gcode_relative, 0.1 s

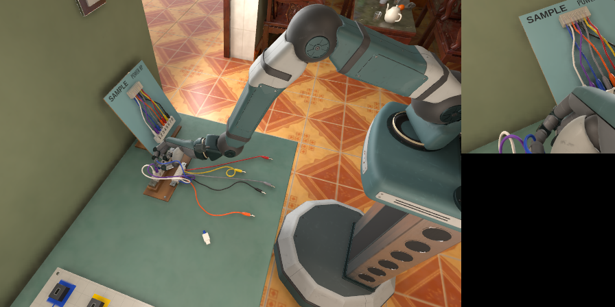R 684 292 66, 43 78 -45, 89 -45 7, 0, tips 18 40 106, 20 49 107, 7 44 66. Base. Camera 291 618 704, 26 -57 -78, -91 -43 1

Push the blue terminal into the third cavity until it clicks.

G91 G1 X0.0 Y0.0 Z0.0 A0.0 B0.0 C0.0 S0.1
M100 (thumb) -0.7 -3.0 2.0
M100 (index) -0.7 2.4 2.1
